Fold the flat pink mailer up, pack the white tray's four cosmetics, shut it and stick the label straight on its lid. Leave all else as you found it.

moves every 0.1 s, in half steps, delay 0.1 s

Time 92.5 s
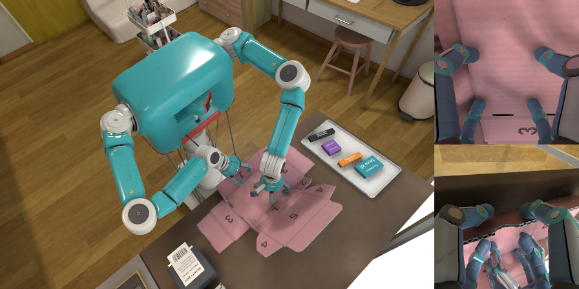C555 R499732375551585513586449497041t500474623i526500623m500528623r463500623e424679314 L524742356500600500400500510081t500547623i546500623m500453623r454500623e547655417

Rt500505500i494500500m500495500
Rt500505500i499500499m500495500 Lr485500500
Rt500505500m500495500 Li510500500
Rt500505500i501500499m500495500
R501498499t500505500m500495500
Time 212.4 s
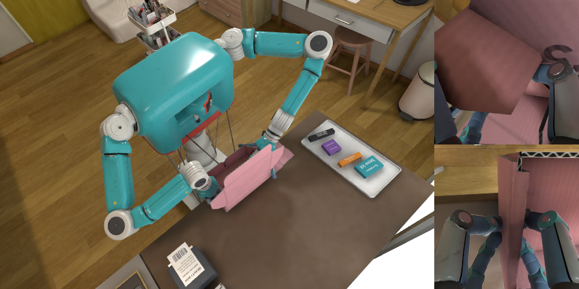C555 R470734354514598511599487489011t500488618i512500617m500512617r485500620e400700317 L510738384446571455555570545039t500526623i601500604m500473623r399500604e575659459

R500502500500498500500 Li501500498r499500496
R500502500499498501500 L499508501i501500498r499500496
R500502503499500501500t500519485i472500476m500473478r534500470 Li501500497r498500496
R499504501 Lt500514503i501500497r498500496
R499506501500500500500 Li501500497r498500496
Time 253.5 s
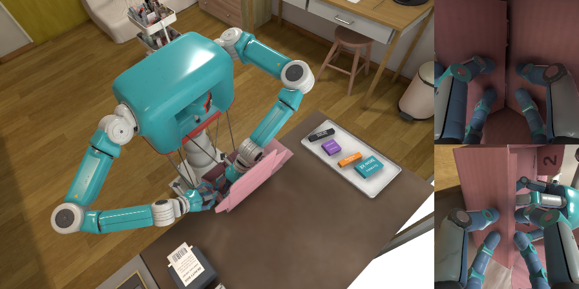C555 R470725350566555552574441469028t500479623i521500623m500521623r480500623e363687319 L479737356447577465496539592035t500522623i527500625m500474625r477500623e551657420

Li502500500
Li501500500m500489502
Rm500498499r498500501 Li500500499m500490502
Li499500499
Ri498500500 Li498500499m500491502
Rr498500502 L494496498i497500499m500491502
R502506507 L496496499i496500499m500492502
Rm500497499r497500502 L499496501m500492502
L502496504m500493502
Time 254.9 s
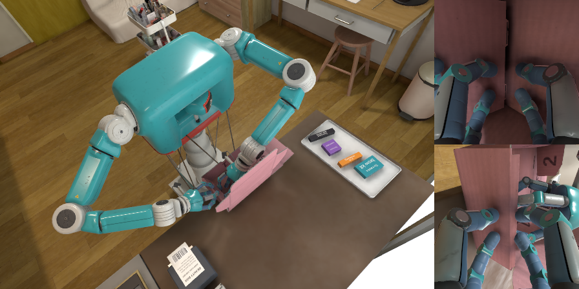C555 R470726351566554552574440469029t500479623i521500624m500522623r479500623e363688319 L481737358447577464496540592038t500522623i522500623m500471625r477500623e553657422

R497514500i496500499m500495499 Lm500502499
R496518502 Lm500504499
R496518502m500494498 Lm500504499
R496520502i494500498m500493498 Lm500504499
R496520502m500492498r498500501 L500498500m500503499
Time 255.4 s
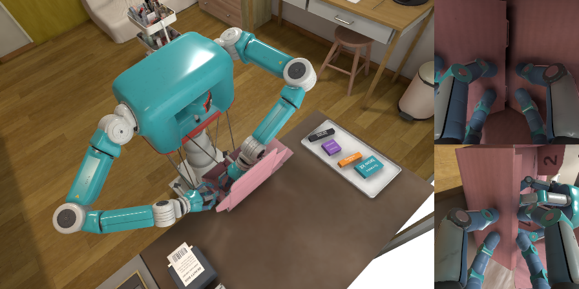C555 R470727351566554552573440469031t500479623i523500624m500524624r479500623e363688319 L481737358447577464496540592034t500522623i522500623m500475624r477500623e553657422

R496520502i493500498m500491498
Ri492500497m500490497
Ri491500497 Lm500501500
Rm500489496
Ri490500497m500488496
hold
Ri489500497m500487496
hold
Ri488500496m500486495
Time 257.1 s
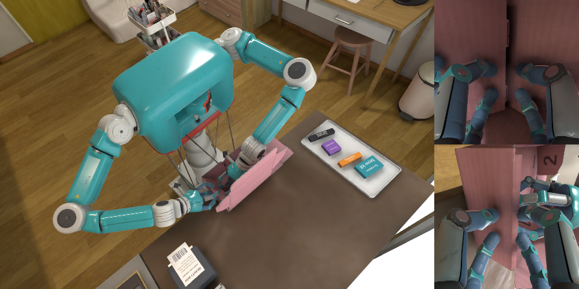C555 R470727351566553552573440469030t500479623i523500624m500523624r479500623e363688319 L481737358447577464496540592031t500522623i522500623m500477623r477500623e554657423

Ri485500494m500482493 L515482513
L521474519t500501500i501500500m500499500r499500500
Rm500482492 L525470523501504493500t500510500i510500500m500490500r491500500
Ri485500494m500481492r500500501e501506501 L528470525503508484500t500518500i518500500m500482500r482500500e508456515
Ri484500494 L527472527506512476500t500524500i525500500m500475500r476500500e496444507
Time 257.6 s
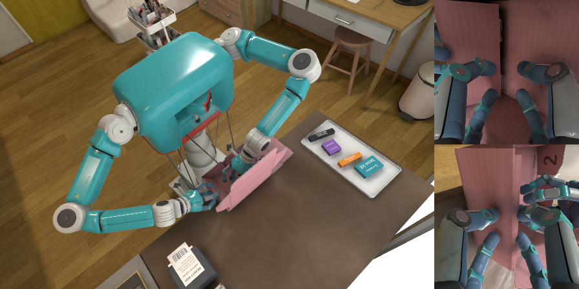C555 R470727351566553552573440469030t500479623i522500624m500523624r479500623e363688319 L487731363449579465499540592040t500527624i526500623m500474623r474500623e558653427

L527476527509516468500t500521500i523500500m500478500r477500500e486444498
Rm500480492 L526478525511520464500t500514499e478440494
Ri483500493m500480491 L524478527509522463500m500492499e473440492
L524480527508524464500e477452496
Rm500479491r501500501 L526480525508528470500
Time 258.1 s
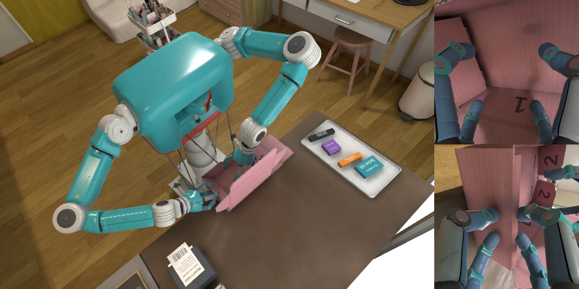C555 R470727351566553552573440469030t500479623i522500624m500523624r479500623e363688319 L494725371471593479526529592089t500552623i551500623m500449623r449500624e554637427

L527482527510534474500
L528484525510538477500
Rt500501500i482500492m500479490 L527484524510538480500
Rm500478490 L525484523510538482500
L525486523510536482500
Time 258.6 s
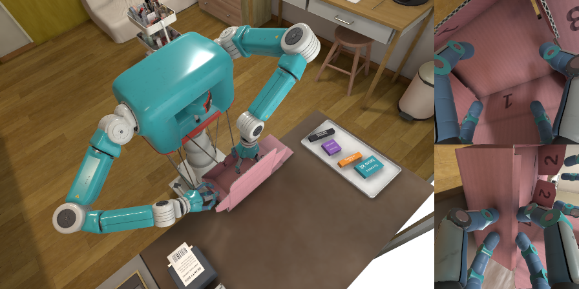C555 R470727351566554552573440469030t500479623i522500623m500522624r479500623e363688319 L503721379490599495563511577091t500552623i552500623m500448623r448500623e552630428

Ri482500492 L525490523509532484500e495482503
Rm500477489r502500500 L521494519505522488500
Ri481500492 L518496516502510494500
L516500515501504499500
L518502513
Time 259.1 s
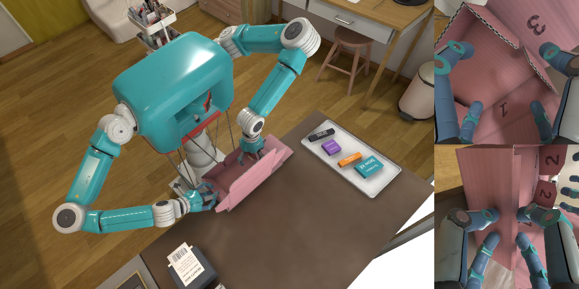C555 R470727351566554552573440469030t500479623i522500623m500522624r479500623e363688319 L508720384498600500576501565091t500552623i552500623m500448623r448500623e552627430

Rm500476488 L515502513
Ri481500491 L515500513
L513500509
Ri480500491r503500500 L509500505
hold
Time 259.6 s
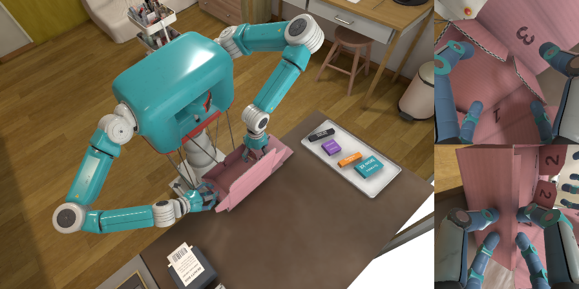C555 R470727351566554552574440469029t500479623i522500623m500522624r479500623e363688319 L512720388498600500576501565091t500552623i552500623m500448623r448500623e555627434

Rm500475488
Rm500475487
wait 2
Ri479500491 L501502499
Rm500474487r504500500 L503506497
L504512496
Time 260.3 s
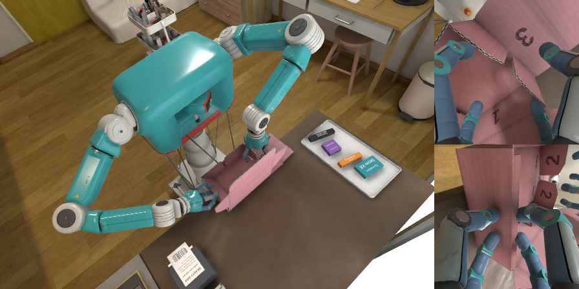C555 R470727351566554552574440469029t500479623i521500623m500522623r479500623e363688319 L513721388498600500576501565091t500552623i552500623m500448623r448500623e555628434

Ri479500490m500474486 L505518494
Rr504500499 L504520496
L503518497
R497516500m500474486 L503512497
R497512500m500473486r505500499 L501510499i499500500
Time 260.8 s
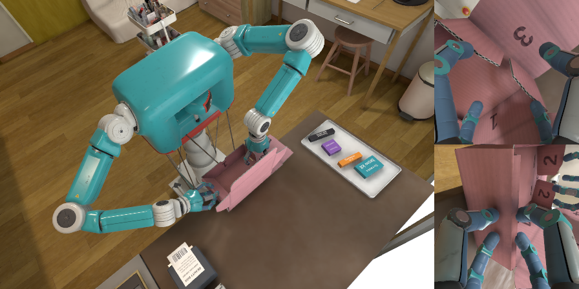C555 R470726351566554552574440469029t500479623i521500623m500521623r479500623e363688319 L513725387498600500576502565091t500552623i553500623m500448623r449500623e556631432

R496506502i479500490
R496500502t500502500 L500510500
R497500500
R499500501i483500491m500477487 Li499500501
R499500501t500503499i485500491m500479487r506500498 Lr497500500
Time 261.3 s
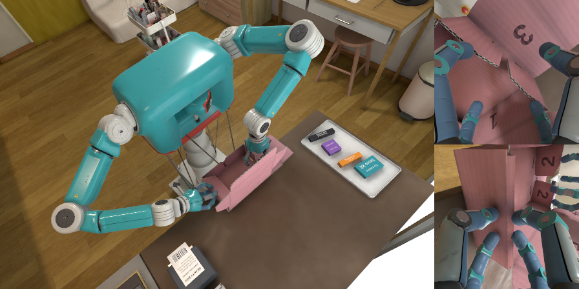C555 R470725351566555552574440469025t500478624i516500622m500517622r478500624e363687319 L513725386499600499576502565091t500552623i552500623m500448623r450500623e555631432

Ri486500492m500480488r507500498 Li499500501
Ri488500493m500482489
Rt500504498i489500493r508500498 Lr497500501
Ri490500494m500483490 Lr496500501
Rt500504498i491500494m500484490r509500497
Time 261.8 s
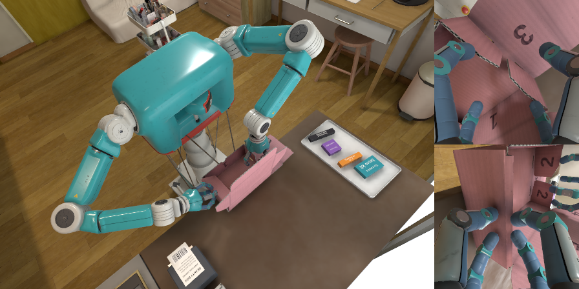C555 R470725351565555552574441469023t500479623i515500621m500516622r477500624e363687319 L513725386499600499576502565091t500552623i551500623m500448623r449500623e555631432

R500502500t500504499i492500495m500485491
R500500500t500504499m500486491 Li501500501r496500501
R501498501i493500496r510500497 Lt500498500i499500501m500502500r498500501
R500496503i495500497m500488492 L503510503t500496500i495500500m500505500r505500500
R500496503i496500498m500489493r510500496 Lt500491500i487500499m500513500r514500500
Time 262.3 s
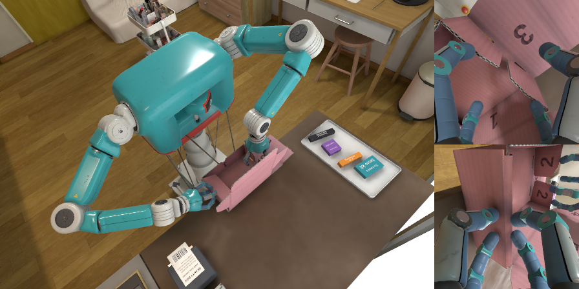C555 R469724351565555552575441469021t500480623i514500620m500515621r478500624e363686319 L513725386499600499576502564088t500551623i551500623m500449623r449500623e555631432

Ri497500499m500490494r510500496 Lt500486499i478500497m500521498r523500498
R501498501i499500500m500492495 L499508504t500501500i499500500m500499500r500500501
Rt500502499i500500501m500493496 Lt500504501i506500501r493500501
Rt500501499i502500501m500494497 L499504504t500507501i513500502m500489501r487500501
Ri504500502m500495498 Lt500502500i514500501r487500500
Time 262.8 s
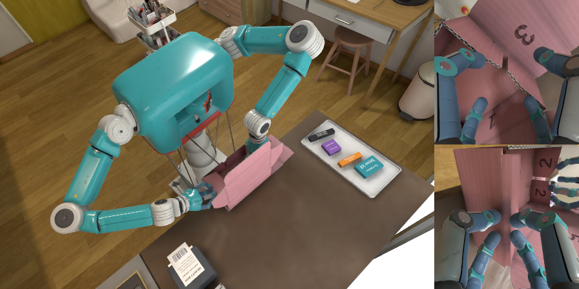C555 R470724351565555552575441469018t500482622i514500621m500514620r480500623e363686319 L513726386499600499576502564078t500547623i539500622m500455623r460500623e556631432

Rt500499500i506500502m500497499 Li515500501r487500501
Rt500498501m500498499 Li516500501r488500501
Rt500497501m500499500 Lt500498500i513500501m500502500r492500501
Rt500498501i502500501m500500501r505500498 Li511500501r493500501
Rm500501501r504500499 L500514506r495500501
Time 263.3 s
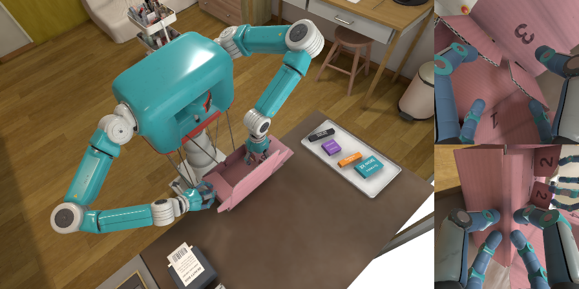C555 R469724351565555553574441469021t500480623i519500623m500515621r483500622e363686319 L513725386499600499576502564081t500547623i549500623m500453623r451500622e556631432

Rm500502501r502500499 Li506500500r496500501
Rm500503501r500500501 L500516506i504500501r497500502
Rm500503501r499500501 Li502500501r498500502
Rm500504501r497500501 Li501500501r499500502
Rm500503501r496500501 Li500500501
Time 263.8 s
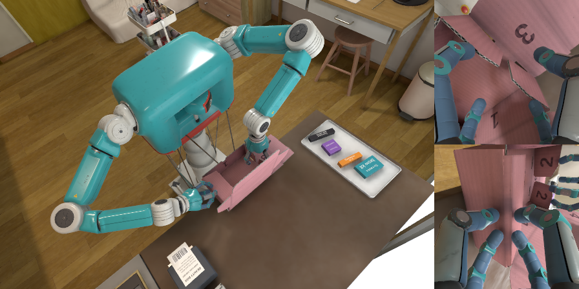C555 R469724351565555553575441469025t500480623i520500623m500518622r485500622e363686319 L513725386499600499576502564078t500546623i551500623m500454623r452500623e555631432

Rr495500502 Li499500501r499500501
Rr495500502
Li499500500
Rr497500501
Rr497500501 Li500500501
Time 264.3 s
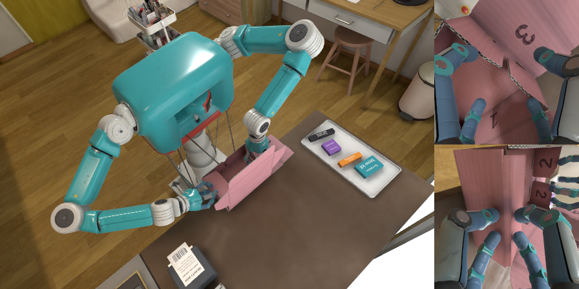C555 R470724351565555553575441469027t500479623i520500623m500520623r480500623e363686319 L513725386499600499576502564078t500546623i547500623m500454623r456500623e555631432

Li500500501
R501500499 Lr494500501
Rr499500500 Li501500500r493500501
Lr492500501
hold
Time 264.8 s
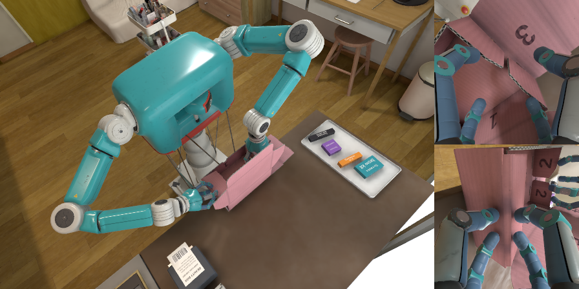C555 R470724351565555553575441469027t500479623i520500623m500520623r478500624e363686319 L513725386499600499576502564078t500546623i545500623m500454623r457500623e555631432

Li502500500r491500501
Rt500494500i506500500m500507501r494500500 Lr490500501
R503498500497500503500t500493500i507500500m500508501r492500500
R504498501495498506500m500507500r491500499 Lr489500501
R506498502492498509500 Li503500501
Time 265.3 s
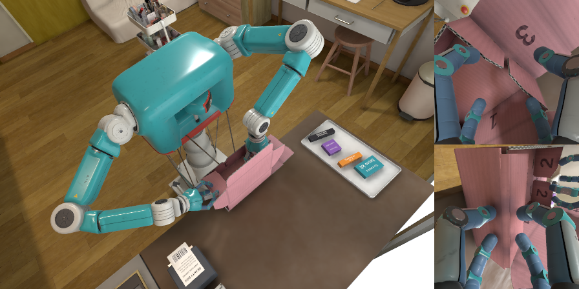C555 R470724351564556552575442470038t500474623i525500623m500525624r473500623e363686318 L513726387499600499576502564078t500546623i545500623m500454623r457500623e555631432

R507498504489498512500r496500500 Lr488500501
R507496504487498515500r500500501
R509498505487498518500t500494500i506500500m500505500r498500501 Lr488500501
R509500505487498518500m500505500 Lr488500501
R507502507484498521500t500494500r498500500 Lr488500501
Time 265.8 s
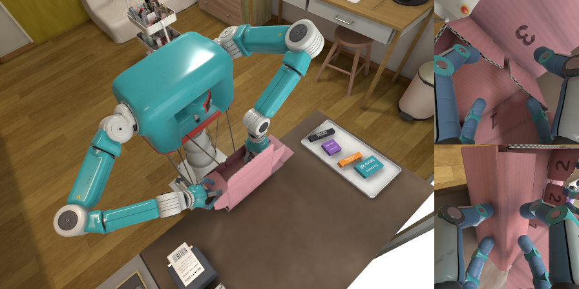C555 R471724352555570546583449478046t500470623i529500623m500529623r469500623e370682315 L513725387499600499576502564078t500546623i545500623m500454623r456500623e555631432

R507504507480498522500t500498500i502500500 Lr487500501
R509508508479500524500t500501500r500500499 Lr488500500
R507514507477500525500i499500500 Lr488500500
R506520505479500527500t500503499i497500499m500498499r502500499 Li503500500
R504526504482500524500t500506498i490500497m500490498r509500498
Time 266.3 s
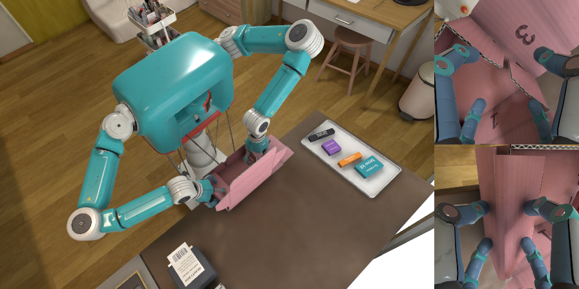C555 R473728353537587531593465486051t500467623i533500623m500532623r467500623e383680311 L513725387499600498576502564078t500546623i546500623m500454623r453500623e555630432

R500526503485500516500
R494522500491500510500t500504499i491500498r508500498 Lr492500501
R493516499495500506500t500504499i492500498m500492498r507500499
R496510499496500504500t500505499i492500498m500492497r507500498 Lr495500502
R497506497t500506499i491500498m500491497r507500498 Li502500501r496500502
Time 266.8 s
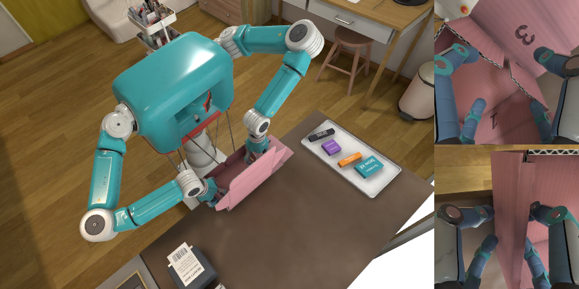C555 R472734354526594522596476489034t500475621i523500621m500523621r478500620e393682310 L513725386499600498576502565078t500546623i546500623m500454623r449500623e555631432

R499502499496500504500t500506499i491500498m500491497r507500498 Lr498500502
R499500499495500506500t500506498i490500497m500491497r507500498 Lr498500501
R500496500496498504500t500506499i490500497m500490497r508500498 Lr499500501
R501496499498500506500t500506498i489500496m500490496r508500497 Lr500500501
R499496499496500507500t500506498i489500495m500489496r508500497 Lr501500501
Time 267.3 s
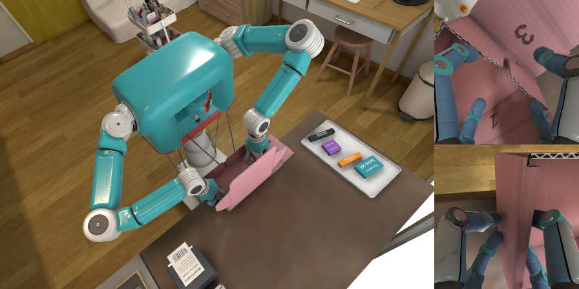C555 R472734354522596519597479490019t500483619i516500620m500516619r486500619e395682310 L513725386499600498576502564078t500546623i547500623m500454623r450500623e555630432

R499496499495500506500t500505498i487500494m500488495r509500496 Li501500501
R499496499496500504500t500504499i487500494m500487494r511500495 Lr502500501
R500494500496500504500t500504499i486500493m500486493r512500494 Lr502500501
R500494500496500504500t500504498i485500492m500485492r513500493 Lr502500501
R499494499496500504500t500505497i484500490m500484491r514500491 Li500500501r502500501
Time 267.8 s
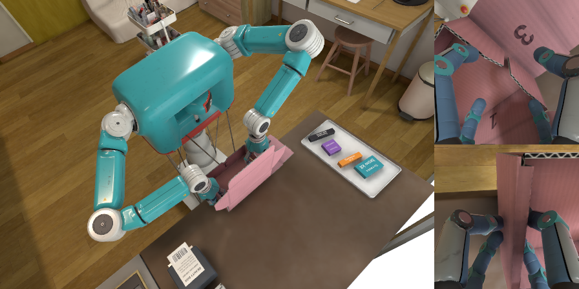C555 R472734353517597515598484491013t500488618i514500620m500514620r486500619e399681310 L513725386499600499576502564078t500546623i547500623m500454623r452500623e555631432

R499494499496500504500t500505497i483500490r516500491 Lr502500501
R500496500496500504500t500506497i482500490m500483490r517500490
R500496500497498503500t500506496i482500489m500482489r518500489
R500496500499498501500t500507496i481500488m500481488r519500488 Li501500500
Rt500508495i480500487m500480487r520500487
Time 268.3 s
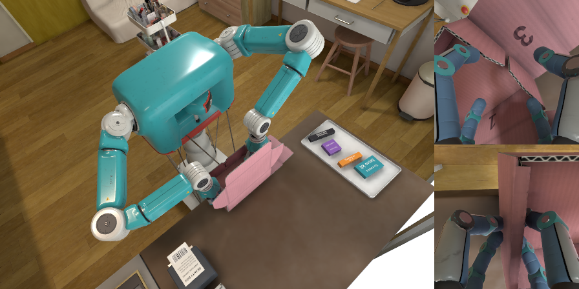C555 R471734353514598511599487492012t500489618i514500620m500514619r487500619e402680310 L513725386499600499576502564078t500546623i545500623m500454623r455500623e556631432

Ri479500486m500479487r521500486 Lr499500500
Rt500509494i478500485m500478485r522500484 Lr498500500
Ri477500484r523500484
R500496500500500500500t500510494m500477484r524500483 Lr497500501
Rt500511493i476500482m500476483r525500481 Lr497500501
R500498500499500501500i475500482m500475482 Li502500501
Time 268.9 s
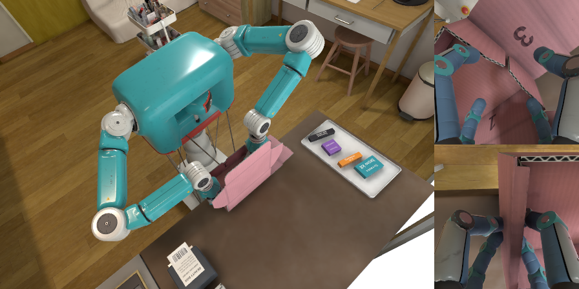C555 R471733353513599511599488491011t500489618i513500619m500513619r487500619e402680310 L513726386499600499576502564078t500546623i545500623m500454623r456500623e556631432

R500500500496500504500t500512492i474500480m499474481r526500479
R500502500495500506500t500513491i473500480m499474480r527500478 Lr496500501
R499502501496500507500i473500479m499473479r528500477
R500500503496498507500t500514490i472500478m499473478r529500476e518494500
R501500501495498506500t500511493i476500483m499476483r525500480 Lr495500501
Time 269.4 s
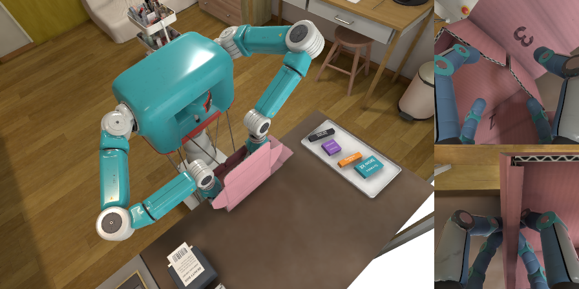C555 R471734353507600506599493492010t500489618i513500619m500513619r487500619e407679310 L513726386499600499576502564078t500546623i545500623m500454623r456500623e556631432

R501502501495500506500t500513491i474500481m499475481r527500478
Rt500516489i471500477m499471477r530500474 Li503500501
R500502500497500503500t500517487i470500474m499470475r532500471 Lr495500501
Rt500518487i469500474m499469474r532500470
Rt500519485i468500471m500468472r532500471 Lr494500501
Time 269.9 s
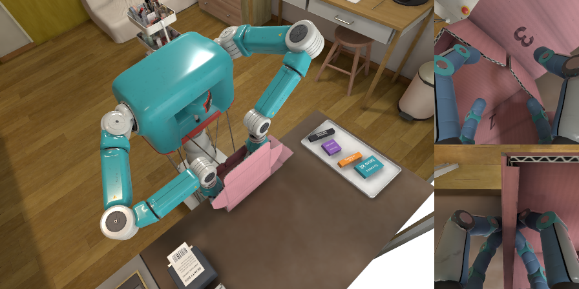C555 R471734353504600503600496492010t500489618i513500619m500513619r487500619e409679310 L513726386499600499576502564078t500546623i545500623m500454623r455500623e556631432

Rm500468471r533500470 Li504500501
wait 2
R500504500 Lr494500501
R500506500 Li505500501
R500508500497500503500 Lr493500501
R500510500
R500514500499500504500
R500516500499500504500 Li506500501
hold
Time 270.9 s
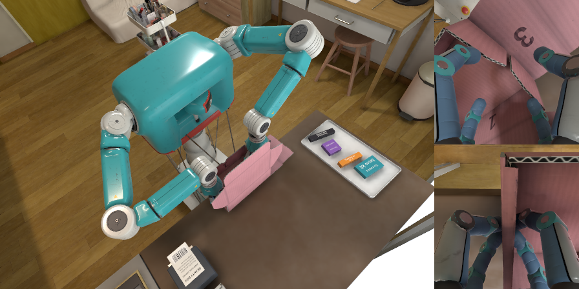C555 R471734353503600502600497492010t500489618i513500619m500513619r487500619e410679310 L513726387499600499576502564078t500546623i544500623m500454623r455500623e556631432

R500518500499500504500
Li507500501r493500501
hold
Li508500501
hold
Rt500516488i471500476m500471476r530500475
Rt500511493i477500484m500477484r524500483
R500518500501500501500t500507496i482500489m500483490r518500489 Li509500500
Rt500504498i487500493m500487493r514500492 Lr492500500
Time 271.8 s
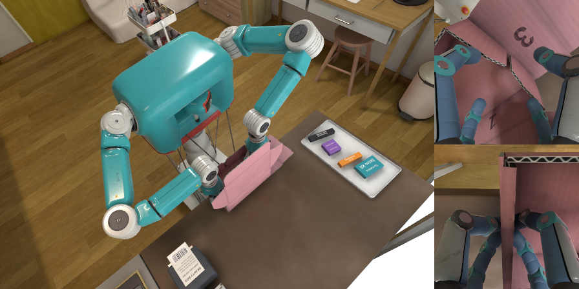C555 R472734353503600501600498492011t500488618i513500619m500513619r487500619e411679311 L513726387499600499576502564078t500546623i544500623m500454623r455500623e556631432

R500520500503498500500t500502499i490500495m500490495r510500494
Rt500501500i492500496m500492496r508500496
R500518500503500500500t500500501i493500497m500494497r506500497
R500518500503500500500t500499501i494500498m500495498r505500498
Ri495500498
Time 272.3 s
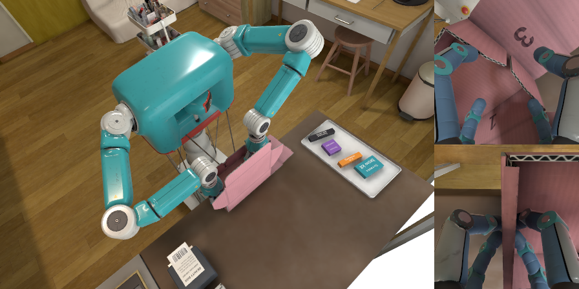C555 R472735353504600503600496492012t500487618i513500619m500513618r487500619e410679310 L513726387499600499576502564078t500546623i548500623m500454623r453500623e556631432

R499518501501500499500t500498501m500496499r504500499
Ri496500498 Li505500501r495500501
Ri496500499r503500499 Li504500501
Li503500501
R501498499500500500500i497500500m500497500 Lr496500501
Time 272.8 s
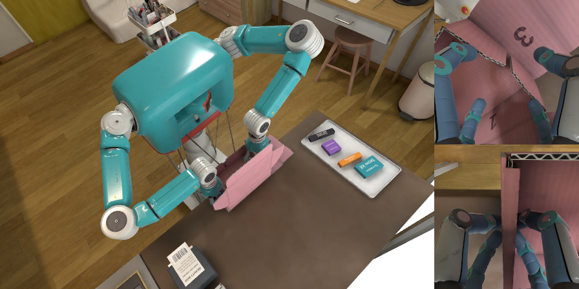C555 R472735353505600503600495492013t500486619i513500618m500513618r486500619e409679310 L513725387499600499576502564078t500546623i549500623m500454623r452500623e556631432

Li502500501
Ri496500499 Lr497500501
Li501500501
Li500500501
R500498500r504500499 Lr497500501
Li499500501
Rm500497498 Lr498500501
Li499500501
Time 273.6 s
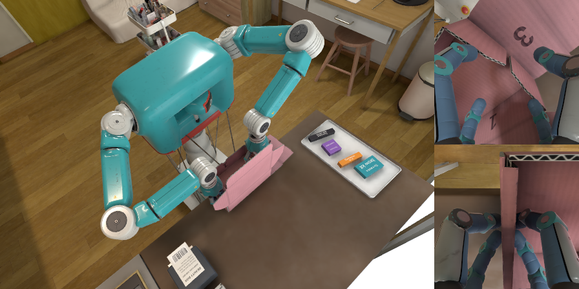C555 R472735353505600503600495492015t500485620i513500620m500513619r486500620e409679310 L513725386499600499576502564078t500546623i548500623m500454623r453500623e556631432

R500502500i497500499m500498499r502500499 Li499500501
R499510501501500501500i499500500m500499500r501500500 Li499500501r498500501
R499516501t500499500i501500500m500501500r499500500 Li499500500m500501500r500500501
Rt500497500i503500500m500503500r497500500 Lt500492499i489500499m500512499r512500499
R499508501 Lt500482497i476500495m500525495r525500495
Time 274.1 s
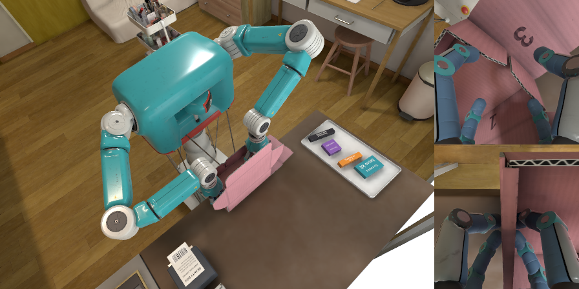C555 R472736353505600503600496492015t500485619i513500620m500513619r486500619e409680310 L513726387499600499576502564078t500546623i546500624m500454623r454500623e556631432

Lt500499500i498500500m500501500r501500500
R499498501501500499500t500500501m500501501 Lm500493501r494500501
Rt500501500 Li512500502r485500503
Li513500502r483500503
R500496500 Li514500502r482500502
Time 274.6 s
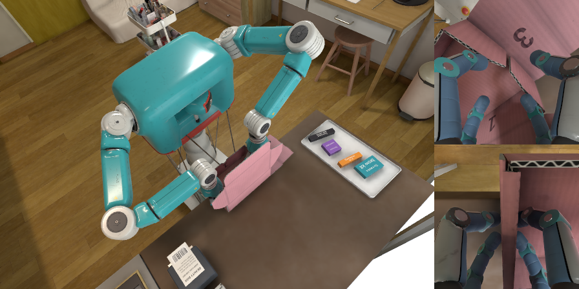C555 R472737353505600504600495492020t500483620i516500620m500516620r483500619e409680311 L513726387498600500576501564070t500542623i535500622m500459623r466500621e556631432

Li515500502r482500502
R500496500501500499500m500499500 Li515500501r481500501
Li514500501r481500501
Ri499500500 Lr482500501
Li510500501r484500501
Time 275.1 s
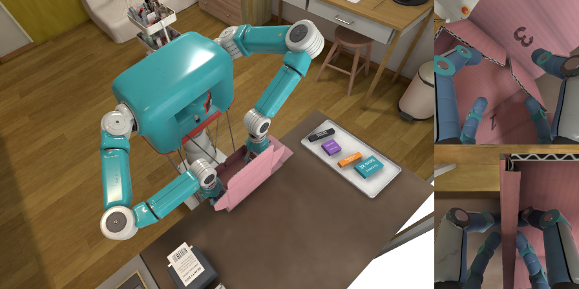C555 R472736353506600504600495492020t500483620i516500620m500516620r483500619e408680310 L513725386499600499576502564073t500543623i545500623m500457623r456500622e556631432

hold
Ri499500500 Li506500501
Rr501500500 Li504500501r493500501
Li503500501r496500501
Rm500498499 Li502500500r498500501
Rr501500500 Li501500500r501500501
L500498500500500500500r502500502
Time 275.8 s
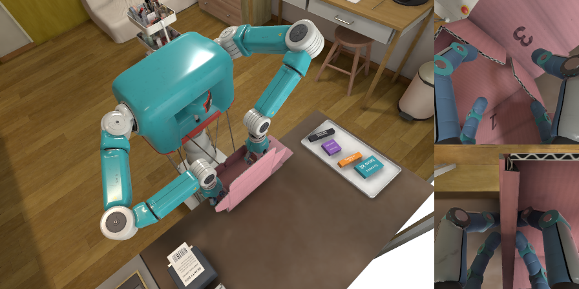C555 R472736353506600504600495492020t500483620i516500620m500516620r483500620e408680310 L513725386499600499576502564073t500543623i548500623m500457623r447500623e555631432

Li499500501r504500502
Rr501500500 Li498500501r506500501
Li496500500r507500499
Ri499500499 Li495500500r508500499
L500498500500500500500i494500500r508500499
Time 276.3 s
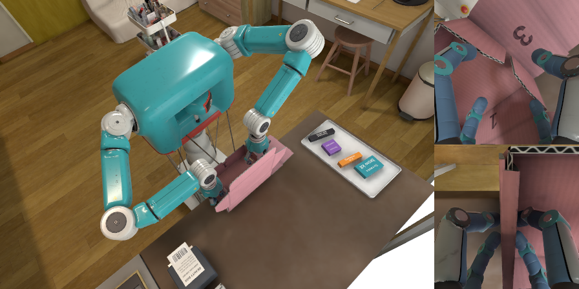C555 R472736353506600504600495492019t500483620i516500620m500516620r483500620e408680310 L513725386499600499577502564073t500543623i549500624m500457623r450500624e555630432

Rt500501500 Li494500500r507500499
Li495500500r504500499
L499498501i496500500r500500499
Ri498500500r502500500 L499500501t500506500i503500500m500494500r492500500
L499508504t500507500i505500500m500493500
